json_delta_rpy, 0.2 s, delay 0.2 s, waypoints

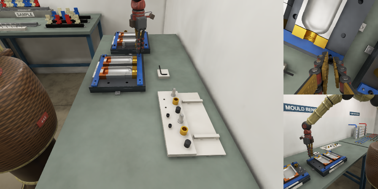R 536 502 94, 0 -1 -100, -57 82 -1, 10. Camera 629 -333 481, -7 74 -67, 100 9 -1

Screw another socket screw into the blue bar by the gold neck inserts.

{"arm": {"position": {"x": -0.4, "y": -0.6, "z": -3.3}, "rotation": {"roll": 0.1, "pitch": 0.1, "yaw": -0.7}, "grip": 0.00}}
